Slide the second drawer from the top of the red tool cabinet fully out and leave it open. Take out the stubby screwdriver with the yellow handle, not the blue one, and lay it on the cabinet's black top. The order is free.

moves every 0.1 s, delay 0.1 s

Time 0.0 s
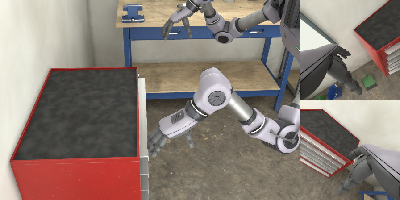C535 R531657602500600500400500496096t515488623i526605624m505606625r484606622l460602603e595669640 L513667427500600500600500504096t515512623i526395624m505394625r484394622l460398603e599670440

hold
B505499500
B516496500
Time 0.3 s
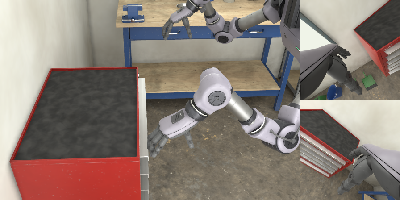C535 R531657602500600500400500496096t515488623i526605624m505606625r484606622l460602603e595669640 L513667427500600500600500504096t515512623i526395624m505394625r484394622l460398603e599670440

B532492499
B546488499
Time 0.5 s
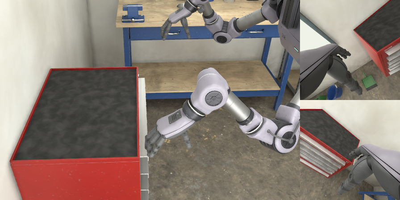C535 R528658603500600500400500496096t515488623i526605624m505606625r484606622l460602603e592669641 L510668428500600500600500504096t515512623i526395624m505394625r484394622l460398603e596670441

B553487499
B554487500
